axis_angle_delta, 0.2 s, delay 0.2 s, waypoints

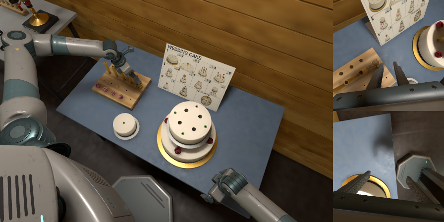R 424 -239 152, 0 14 -99, -100 1 0, 128. L 569 426 198, 25 -23 -94, -21 -96 18, 36. Base. Camera 231 -172 1116, 30 33 -90, 69 -72 -3

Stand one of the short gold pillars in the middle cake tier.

right position: 0.1 0.1 0.0; rotation: 0.77 0.15 0.62 0.2
left position: 1.1 7.5 0.9; rotation: 0.30 0.53 0.79 20.1
base: 0.0 0.1 0.0
